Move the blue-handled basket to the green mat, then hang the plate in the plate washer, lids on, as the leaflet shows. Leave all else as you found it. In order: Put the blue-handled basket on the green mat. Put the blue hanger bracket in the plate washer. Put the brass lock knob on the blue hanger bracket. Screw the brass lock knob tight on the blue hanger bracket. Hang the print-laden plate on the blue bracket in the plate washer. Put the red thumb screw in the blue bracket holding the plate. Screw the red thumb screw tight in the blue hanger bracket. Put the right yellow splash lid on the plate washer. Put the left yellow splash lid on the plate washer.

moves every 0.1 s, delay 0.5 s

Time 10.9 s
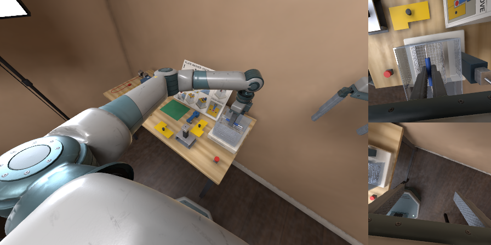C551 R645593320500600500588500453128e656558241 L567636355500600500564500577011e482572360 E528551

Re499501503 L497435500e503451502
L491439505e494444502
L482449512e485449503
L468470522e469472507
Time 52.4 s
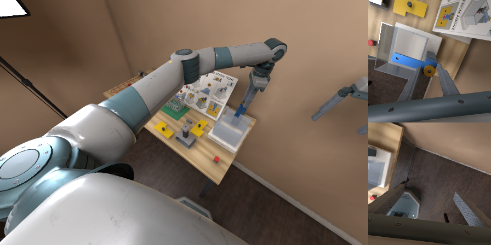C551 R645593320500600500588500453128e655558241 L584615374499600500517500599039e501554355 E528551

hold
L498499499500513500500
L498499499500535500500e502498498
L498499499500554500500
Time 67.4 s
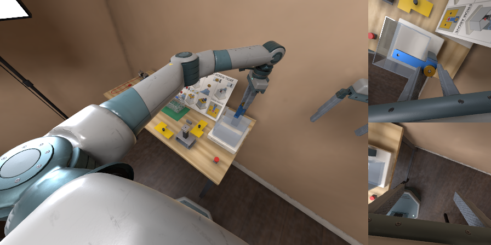C551 R645595320500600500588500453128e656558241 L584618374500600500511500599039e501556355 E528551

L498499499500533499500
L498499499500552500500e502497499
L498499499500561500500
L498499499500564500500
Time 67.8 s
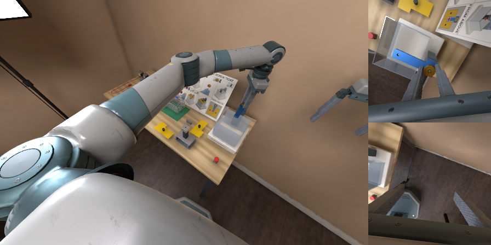C551 R645595320500600500588500453128e656558241 L584618374499600500511501599029e501556354 E528551

L498499499500564500500
L498499499500564500500e502497498
L498499499500564500500
L498499499500565500500
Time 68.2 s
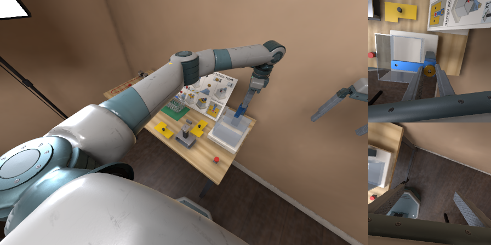C551 R645594320500600500588500453128e656557241 L584616374500600500550500586029e501554355 E528551

L498499499500565500500
L498499499500564500500e503500498
L498499499500564500500
L498499499500564500500
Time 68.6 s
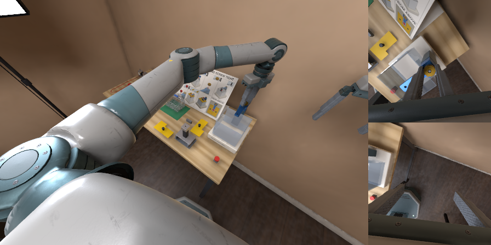C551 R645592320500600500588500453128e655557241 L584616374500600500597500525029e501553355 E528551

Re499500503 L498499499500565500500e503499498
L498499499500565500500
L498498499500564500500
L498498499500564500500
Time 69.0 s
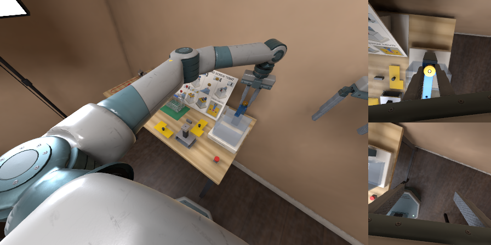C551 R645593320500600500588500453128e655558241 L584616374500600500586500449029e501553355 E528551

Re499500503 L498498499500564500500e504499498
L498498499500564500500
L498499499500564500500
L498498499500565500500
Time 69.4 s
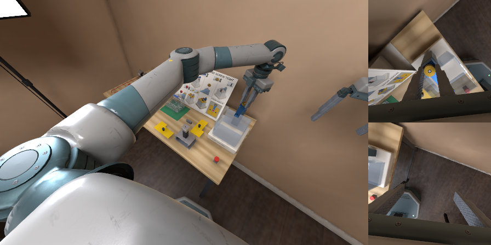C551 R645594320500600500588500453128e656558241 L584617374500600500523500403029e500552355 E528551

Re499501503 L498498499500565500500e505498497
L498498499500565500500
L498498499500565500500
L498499499500565500500
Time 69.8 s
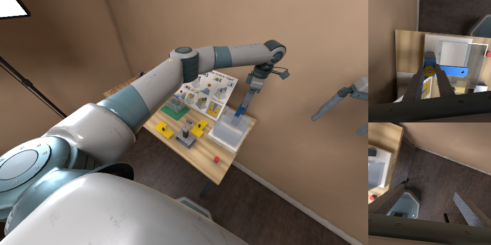C551 R645594320500600500588500453128e656558241 L584617374500600500456500410029e500552355 E528551

L498499500500564500500e504499498
L498499500500565500500
L498499499500566500500
L498499499500554500500
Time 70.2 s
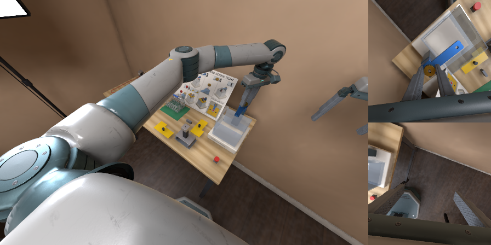C551 R645593320500600500588500453128e656557241 L584617374500600500402500478029e500551355 E528551

L498499499500533500500
hold
hold
hold
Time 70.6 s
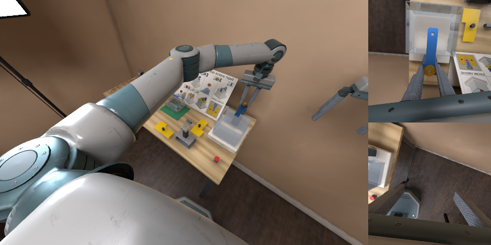C551 R645593320500600500588500453128e656557241 L584616374500600500410500544030e501551355 E528551

hold
L498499499500500500515
L498499499500500500512
hold
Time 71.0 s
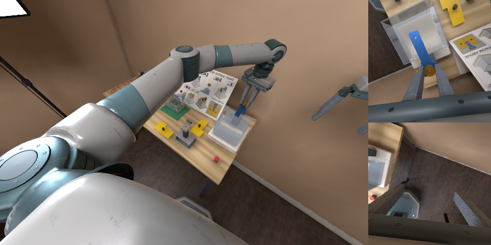C551 R645593320500600500588500453128e656557241 L584616374500600500442500581027e501551355 E528551

hold
L498499500500490499500
L499499500500471499500e503499499
L498499500500455500500
L499498499500447500500
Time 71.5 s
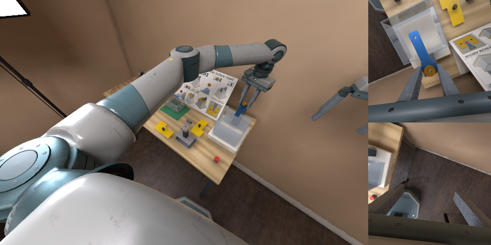C551 R645593320500600500588500453128e656557241 L584616374499600500442500581039e501551355 E528551

L499499499500445500500
L499499499500445500500
L498499499500445500500e503500499
L498499499500445500500
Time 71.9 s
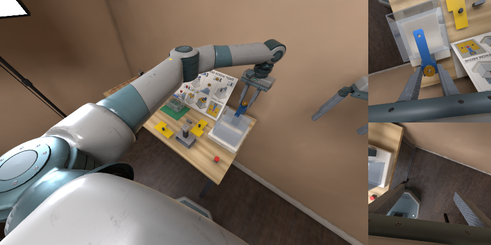C551 R645593320500600500588500453128e656557241 L584617374500600500427500568039e500551355 E528551

L498499500501455500500
L498499499500473500500
L498499499
hold
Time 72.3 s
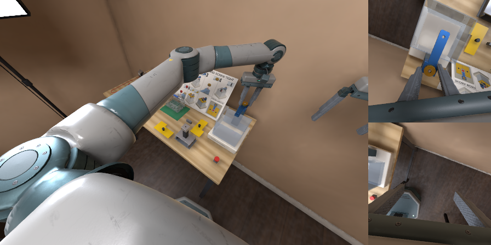C551 R645593320500600500588500453128e656557241 L584617374500600500401500516039e501552355 E528551

L498499500500500500461
hold
hold
hold
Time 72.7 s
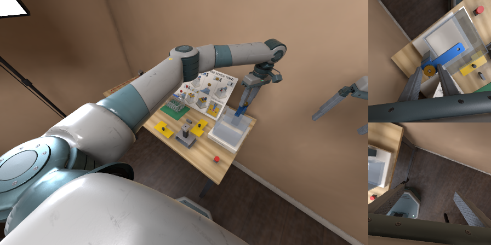C551 R645593320500600500588500453128e656557241 L584616374500600500408500460039e500551355 E528551

L498499499500512500500
L498499499500533500500
L498499499500552500500e504498498
L498499498500562500500
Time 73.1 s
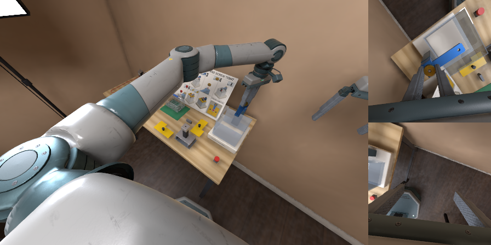C551 R645593320500600500588500453128e656557241 L584616374500600500409500459028e500551355 E528551

L498498499500553500500
L498498499500532500500
hold
hold
